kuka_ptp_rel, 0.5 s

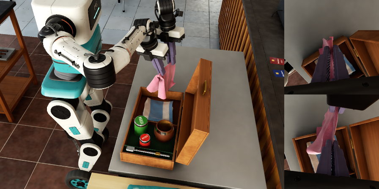R joints 103 48 -99 124 83 -71 14, 440 -123 199, 30 20 -93, 87 -46 18, 3. L joints 98 8 -92 86 -91 84 141, 482 -44 199, 17 -7 -98, 87 -45 18, 8. Torso joints 387. Base. Camera 451 -1074 973, -7 72 -69, 99 10 0

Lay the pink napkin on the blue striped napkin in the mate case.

R: PTP_REL {A1 -3.60, A2 16.60, A3 -0.06, A4 -3.84, A5 3.30, A6 5.67, A7 -40.72}
R: GRIP(5.9)
L: PTP_REL {A1 -0.09, A2 -14.79, A3 -2.62, A4 -9.76, A5 -5.94, A6 -1.11, A7 24.21}
L: GRIP(4.5)
